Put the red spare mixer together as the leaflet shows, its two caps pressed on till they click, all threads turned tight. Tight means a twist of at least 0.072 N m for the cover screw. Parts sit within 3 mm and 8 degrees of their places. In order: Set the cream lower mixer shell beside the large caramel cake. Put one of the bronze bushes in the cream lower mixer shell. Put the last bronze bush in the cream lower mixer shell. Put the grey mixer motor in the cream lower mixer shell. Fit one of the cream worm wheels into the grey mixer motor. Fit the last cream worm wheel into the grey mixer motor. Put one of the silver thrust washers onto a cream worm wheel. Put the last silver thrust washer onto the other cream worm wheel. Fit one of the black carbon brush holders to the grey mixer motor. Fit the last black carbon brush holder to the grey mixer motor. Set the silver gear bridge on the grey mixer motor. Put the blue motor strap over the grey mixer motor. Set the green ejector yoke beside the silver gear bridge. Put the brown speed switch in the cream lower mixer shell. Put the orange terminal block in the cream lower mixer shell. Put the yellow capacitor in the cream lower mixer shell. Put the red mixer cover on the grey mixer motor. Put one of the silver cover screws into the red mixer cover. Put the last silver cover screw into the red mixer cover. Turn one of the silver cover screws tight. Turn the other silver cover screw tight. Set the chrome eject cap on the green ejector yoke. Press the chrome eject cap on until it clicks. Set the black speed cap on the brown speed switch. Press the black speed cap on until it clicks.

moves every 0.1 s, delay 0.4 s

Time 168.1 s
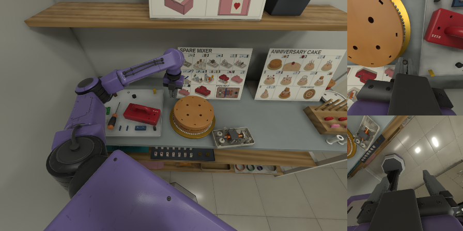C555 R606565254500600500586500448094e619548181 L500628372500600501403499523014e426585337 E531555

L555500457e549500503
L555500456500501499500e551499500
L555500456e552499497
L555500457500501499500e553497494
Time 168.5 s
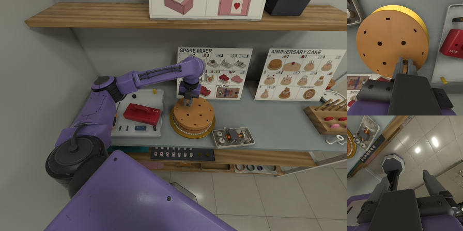C555 R606565254500600500586500449094e619549181 L520628356500600500403500525014e439585340 E531555

L554503457e554500490
L549511461500501500500e549504487
L542521467e541512485
L528527478500501499500
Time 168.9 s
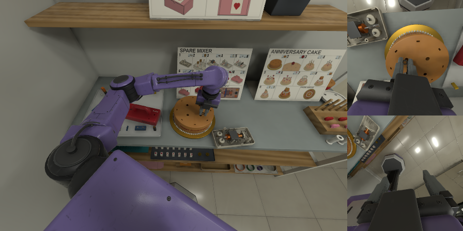C555 R606565254500600500586500448094e619549181 L539628341500600500403500526014e456585340 E531555

L516527487500501499500
L506520495
hold
hold
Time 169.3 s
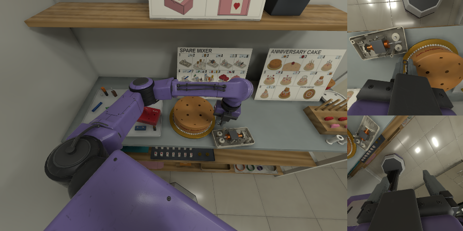C555 R606565254500600500586500448094e619549181 L556631328499600500404499527014e473585337 E531555

hold
hold
L499507501
L499513501
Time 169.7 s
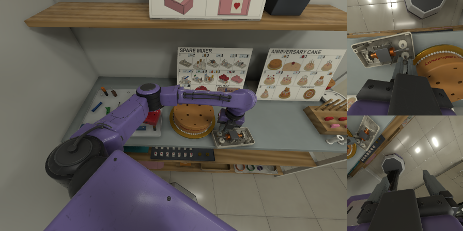C555 R606565254500600500586500448094e619548181 L560638325500600500404500528014e477589334 E531555

L499515501
L500511500
L500507499e500507498
L500505499
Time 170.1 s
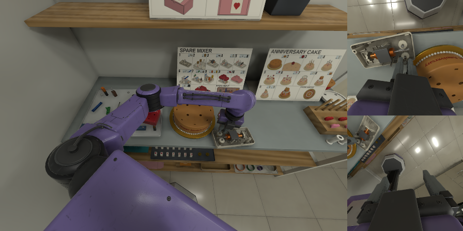C555 R606565254500600500586500448094e619549181 L560639325500600500404500528014e477590334 E531555

L500504499
L500503500
hold
hold
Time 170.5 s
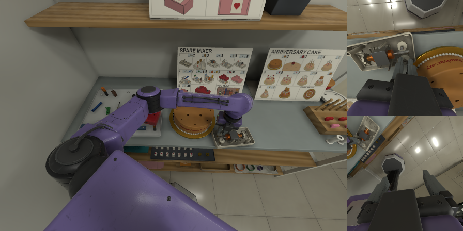C555 R606565254500600500586500448094e619549181 L560643325500600500404500528014e476592334 E531555

hold
L499503500
L499506500
L500508500
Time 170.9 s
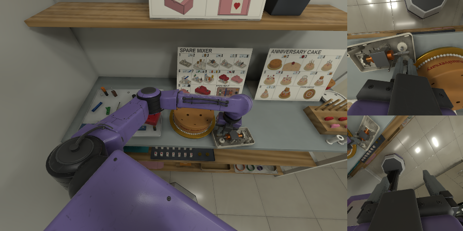C555 R606565254500600500586500448094e619549181 L560644325500600500404500528014e476593333 E531555

L500508500
hold
L500503500
hold
hold
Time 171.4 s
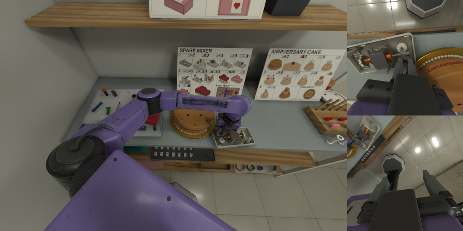C555 R606565254500600500586500448094e619549181 L560646325500600500404500528014e476594333 E531555

hold
L500500500500500500510
L500499500500500500506
hold
hold
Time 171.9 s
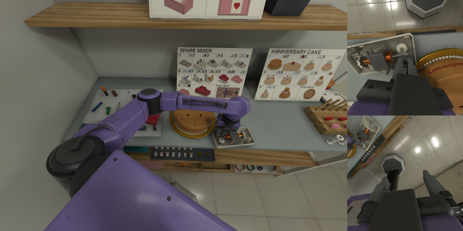C555 R606565254500600500586500448094e619548181 L560647325500600500404500528014e476594333 E531555

L500498500
L500489500
L500477500e500489503
L499463500e501481505
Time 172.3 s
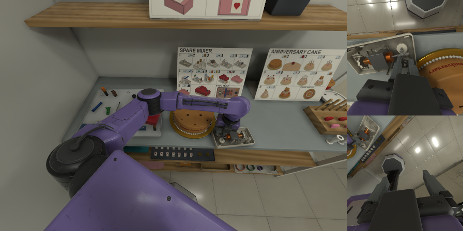C555 R606565254500600500586500448094e619549181 L560647325500600500404500528020e476594333 E531555

L498456501e500476506
L489457507e491476509
L477465513500499500500e481482511
L462478523500498500500e463489514
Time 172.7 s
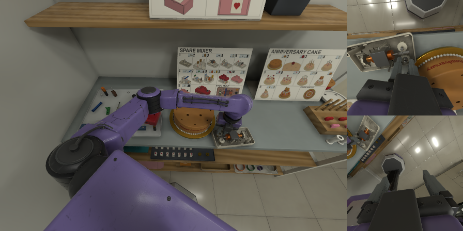C555 R606565254500600500586500448094e619549181 L560644325500600500404500528020e476592334 E531555

L449489530500498500520e450495514
L441496535500498500500e441498512
L438500537500497501500e438500508
L437500537e439502503
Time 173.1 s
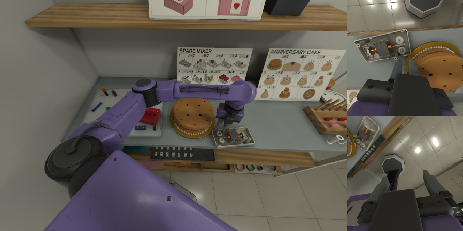C555 R606566254500600500586500449094e619549181 L555629328500600500404500527020e474585336 E531555

L437501537499497501500e440500499
L437501537e441499495
L437501537500497501500e441499491
L437501537500497501500e445499488
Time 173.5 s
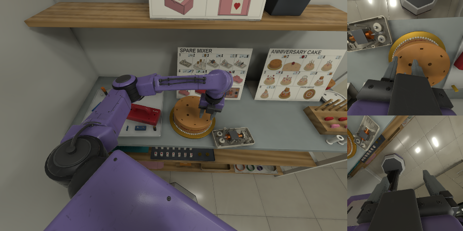C555 R606565254500600500586500449094e619549181 L539627337501600501403501525040e456584340 E531555

L437500537500497501500e447497485
L437500537500497500500e451495483
L438500537e456494482
L438500537500498501500e459493481
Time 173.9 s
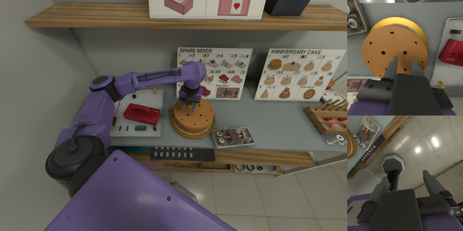C555 R606566254500600500586500449094e619549181 L516628351500600500402500522040e436584339 E531555

L438500536500497501500e464493481
L438500536e468494481
L438500537500497500500
L438500537500497500500
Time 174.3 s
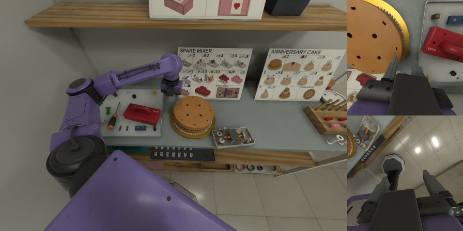C555 R606566254500600500586500448094e619549181 L495628364501600500402501519040e419583334 E531555

L438500537
L437500536500498501500
L438500536500497501500
L438500537
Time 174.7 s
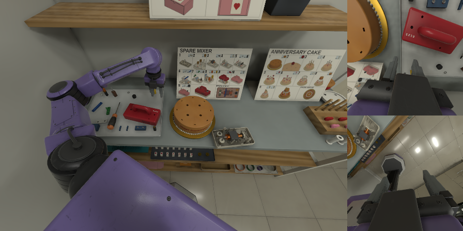C555 R606566254500600500586500448094e619549181 L475628376501600500401501516040e408581328 E531555

L438500537501497500500
L438502537501497500500e499503498
L439506536501497500500
L444519533
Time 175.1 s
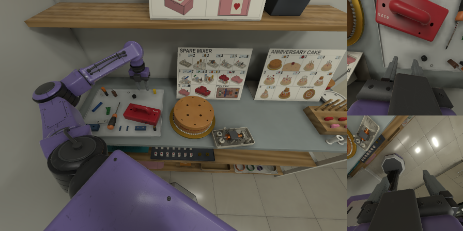C555 R606566254500600500586500449094e619549181 L456628387500600499401500513040e402578323 E531555

L451531529501498501500
L465541521501498501500
L479544513
L491538506
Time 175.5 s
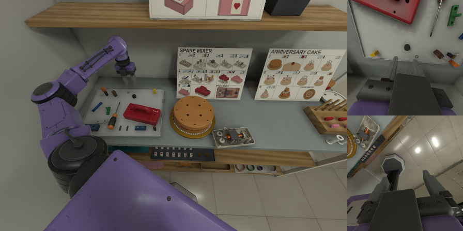C555 R606565254500600500586500448094e619549181 L433629400501600500400501510040e401578323 E531555

L497530502
L500522501
L500517500
L501510500500500500500
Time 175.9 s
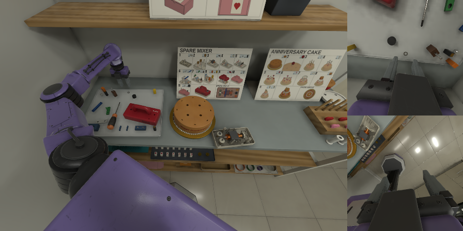C555 R606565254500600500586500448094e619549181 L422640407500600500400500508040e404581325 E531555

hold
hold
L500500500
hold
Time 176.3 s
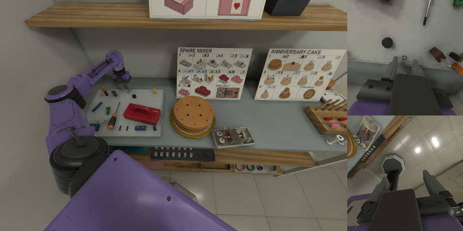C555 R606565254500600500586500448094e619549181 L421649407500600500400500508040e405583326 E531555

hold
L500505500500500500480
L500510500
L501515499
L501516499
L501512499
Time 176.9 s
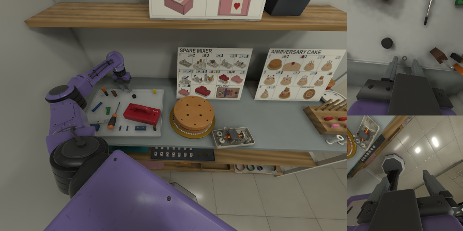C555 R606565254500600500586500448094e619549181 L421650407500600500400500507040e406584326 E531555

hold
L500502500
hold
hold
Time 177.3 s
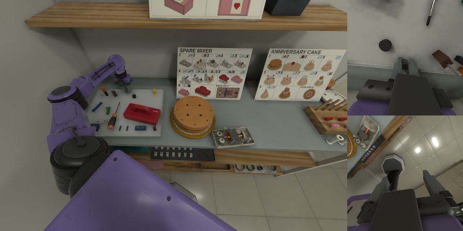C555 R606565254500600500586500448094e619549181 L421655407500600500400500507020e406585326 E531555

L500501500
L500500500
hold
L500500500500500500480
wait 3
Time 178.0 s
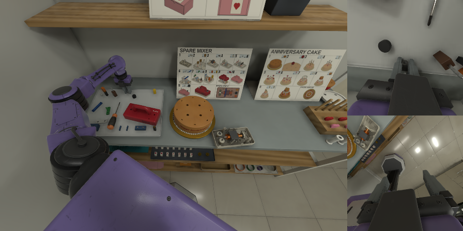C555 R606565254500600500586500448094e619549181 L421655407500600500400500507020e406585326 E531555

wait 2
L500494500
L500487500e498500499
L502473499
L505461497
L513450491
L523446485500499500500
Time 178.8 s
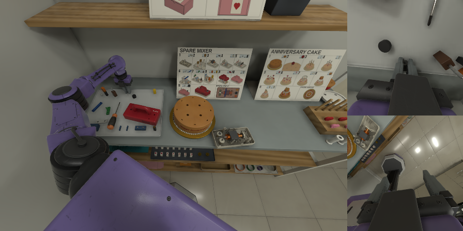C555 R606565254500600500586500448094e619549181 L421655407500600500400500507015e406585326 E531555

L535452476
L544462470
L551475465
L555485462
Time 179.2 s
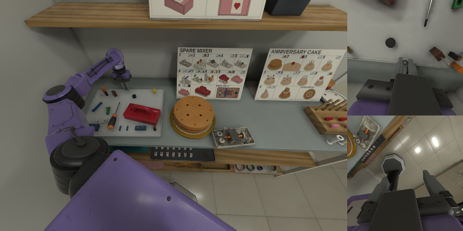C555 R606565254500600500586500448094e619549181 L423644406500600500400500507015e404582325 E531555

L558493461e500502499
L559497460499499500500
L560500460
L560500460
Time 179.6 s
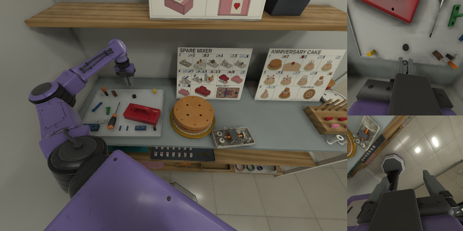C555 R606565254500600500586500448094e619549181 L436630398500600501400500507015e400578322 E531555

L560501460
L559500460
L558500461499499499500e522509516
L558500461
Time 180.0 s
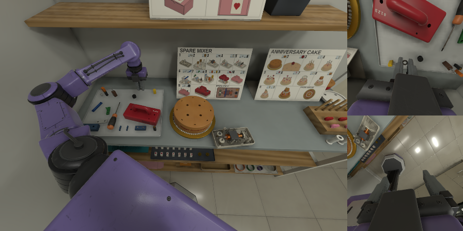C555 R606565254500600500586500448094e619549181 L455628385499600501400499506015e400578322 E531555

L558500461
L558500461
L559500461e538508520
L559500461e541509519
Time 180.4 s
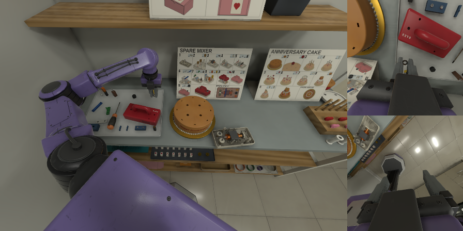C555 R606565254500600500586500448094e619549181 L475628372499600501400499505015e405580326 E531555

L558500461500499500500e545508518
L558500461e550504517
L558500461e553502515
L558500460e554501512
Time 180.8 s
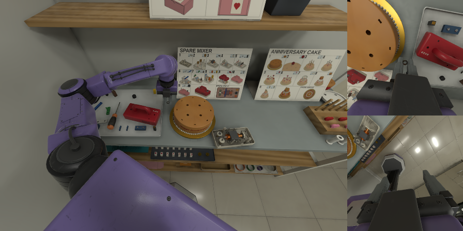C555 R606565254500600500586500448094e619549181 L495628359500600500400500505015e416582333 E531555

L558500461e557502508
L558499461e557499505
L558499461500499499500e559499501
L558500461e560497497
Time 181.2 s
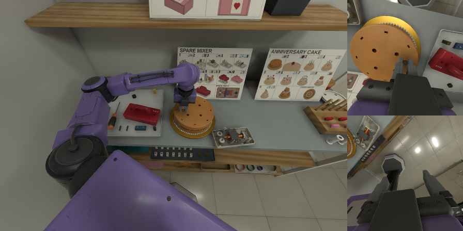C555 R606565254500600500586500449094e619549181 L512628348499600500400499504015e432584338 E531555

L558501461e561499492
L557503461e559499488
L552511465e555506484
L544520470e545511483
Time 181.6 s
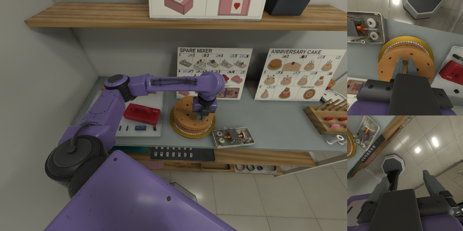C555 R606565254500600500586500449094e619549181 L531628335499600500400499504015e451584341 E531555

L530527480e528517486
L517528489500499499500e515517490
L507520496e506514494
L502511499
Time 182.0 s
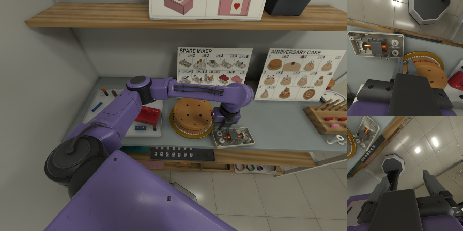C555 R606566254500600500586500448094e619549181 L550629322499600500400499503015e471584337 E531555

hold
hold
hold
L499502502
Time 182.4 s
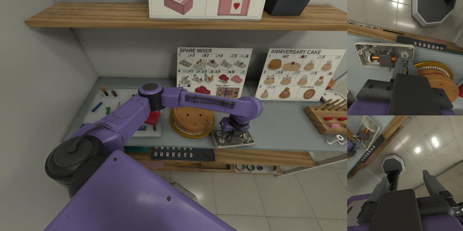C555 R606565254500600500586500448094e619549181 L561637315500600500400500502015e479589333 E531555

L499505504
L499509504
L499512502
L500511500
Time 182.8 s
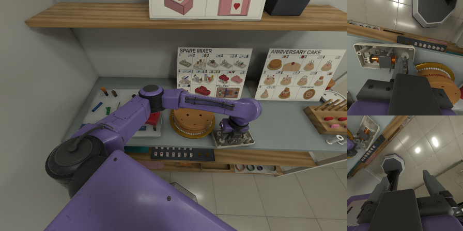C555 R606566254500600500586500449094e619549181 L561638315500600500400500502015e479590333 E531555

L500509498
L500506497
L500504497
L500503498
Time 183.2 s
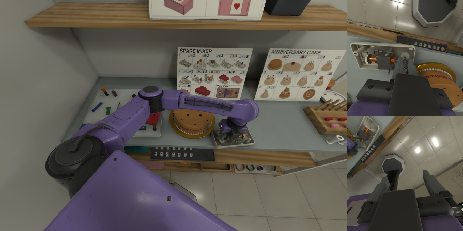C555 R606566254500600500586500448094e619549181 L561641316500600500400500502015e479591333 E531555

L500503499
hold
hold
hold
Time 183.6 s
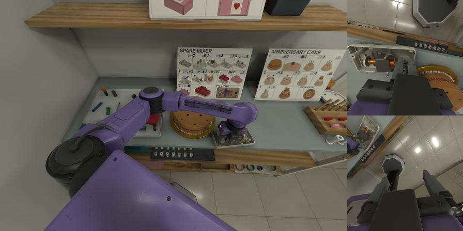C555 R606566254500600500586500448094e619549181 L561644315500600500400500502015e479592333 E531555

hold
L500503500
L500506501
L500508501
L500508501
hold
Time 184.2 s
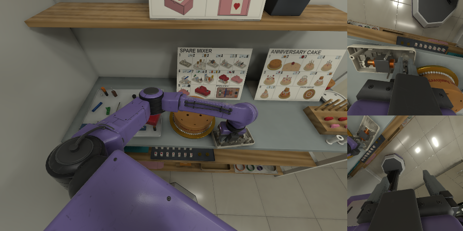C555 R606566254500600500586500448094e619549181 L561644315500600500400500502015e479593333 E531555

hold
hold
hold
L499500500500500500510
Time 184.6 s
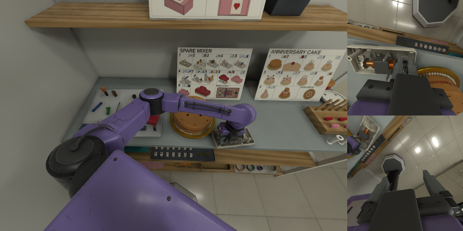C555 R606566254500600500586500448094e619549181 L561646315500600500400500502015e479593332 E531555

L499500500500500500505
hold
hold
L500497500e501502499
L500490500e501499500
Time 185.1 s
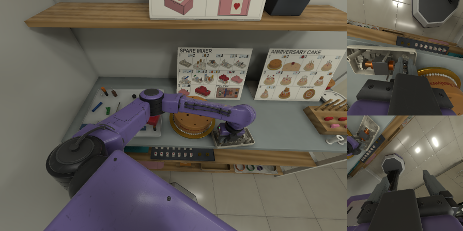C555 R606566254500600500586500448094e619549181 L561647315500600500400500502017e479594332 E531555

L500482500
L500474500
L497467501500503500500
L491460502500507500500e495478508
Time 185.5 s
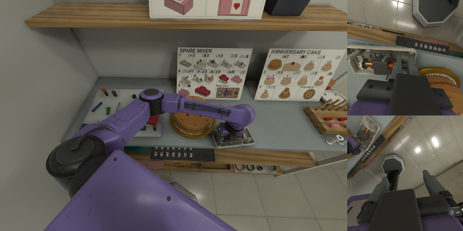C555 R606566254500600500586500448094e619549181 L561647315500600500400500502020e478594332 E531555

L478461505500513500500e483483511
L462469509500519500500e465489515
L448481513500524500516e451496516
L439491515500527501500e444504513
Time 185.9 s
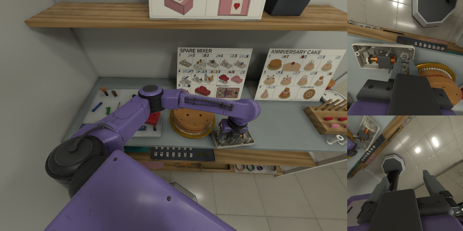C555 R606566254500600500586500448094e619549181 L560638315500600500400500504020e479590333 E531555

L436497516500527501500e439507509
L435500516500527501500e437509504
L435500515500527501500e434507500
L435501515500527501500e433506495
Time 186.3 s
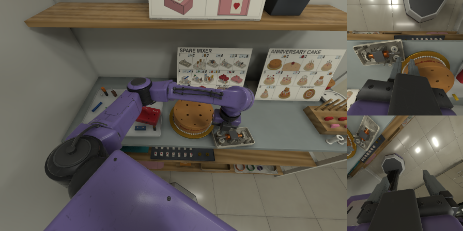C555 R606565254500600500586500449094e619549181 L548628318501600500403501525035e469585338 E531555

L435501515500528501500e433504490
L435501516500528501500e433503484
L435501516500527501500e433499479
L435501516500527501500e433494474
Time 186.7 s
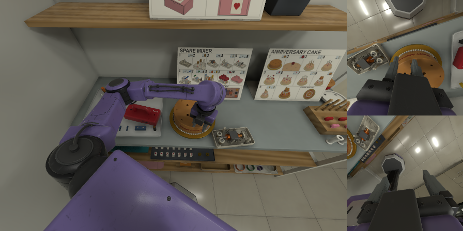C555 R606566254500600500586500449094e619549181 L527627324501600500416501553036e448588340 E531555

L435503515500527501500
L436507515500528501500
L441516514500527501500
L450528512500526501500
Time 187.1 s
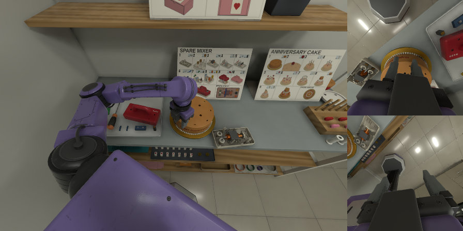C555 R606565254500600500586500448094e619549181 L508627328501600500433501575036e426590335 E531555

L463535509500521501500
L478535505500514501500
L489527503
L496516501
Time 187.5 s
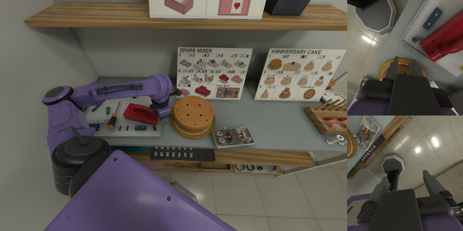C555 R606565254500600500586500448094e619549181 L487629333501600500460500591036e404584324 E531555

hold
hold
hold
L500501499500505500488
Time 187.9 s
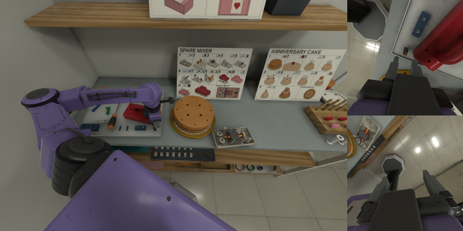C555 R606565254500600500586500448094e619549181 L477641336500600500478500598036e396580317 E531555

L499503498500510500500
L499504497500513500500
L499505497500513500500
L499511498501510500500
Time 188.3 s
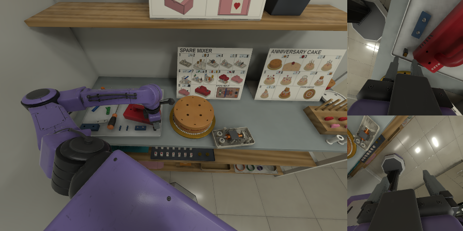C555 R606565254500600500586500448094e619548181 L477642335500600500478500598033e396580317 E531555

L499516499
L500514499500502500500
L500508500
hold
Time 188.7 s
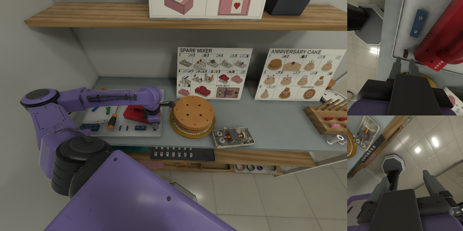C555 R606565254500600500586500448094e619548181 L477643335500600500490500600024e395580317 E531555

L500500500500500500476
hold
hold
hold
